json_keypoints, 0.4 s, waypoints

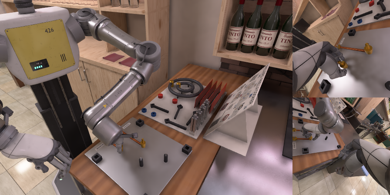R 564 -177 221, 0 0 -100, 64 77 0, 38, tips 14 24 134, 25 78 135, 6 78 135, -11 78 131. L 493 76 41, 0 0 -100, 85 -52 0, 33, tips 15 -26 134, 26 -75 135, 7 -75 135, -11 -43 71. Base. Camera 990 -165 676, -63 52 -58, 66 75 -5
{"right": {"points": [564.1, -176.0, 340.8, 545.7, -199.0, 220.8, 583.0, -154.2, 220.7], "thumb": [14.1, 23.6, 134.0], "index": [24.7, 78.0, 135.4], "middle": [6.3, 78.1, 135.1], "ring": [-11.2, 78.2, 131.3]}, "left": {"points": [492.8, 75.4, 161.1, 515.1, 62.1, 41.0, 470.0, 89.5, 41.2], "thumb": [14.6, -26.0, 133.5], "index": [25.7, -75.2, 135.1], "middle": [6.5, -74.8, 134.9], "ring": [-10.7, -43.2, 71.0]}, "base": [0.0, 0.0, 0.000]}

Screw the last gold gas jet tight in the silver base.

{"right": {"points": [564.0, -175.8, 340.8, 545.5, -199.0, 221.0, 582.8, -154.2, 220.7], "thumb": [13.9, 23.3, 134.0], "index": [24.7, 78.4, 135.6], "middle": [6.3, 78.4, 135.1]}, "left": {"points": [492.7, 75.6, 162.8, 515.2, 62.9, 42.7, 470.1, 90.3, 42.9], "index": [25.7, -76.1, 135.1], "middle": [6.5, -74.2, 134.9], "ring": [-10.7, -43.3, 70.7]}, "base": [0.0, 0.1, 0.000]}
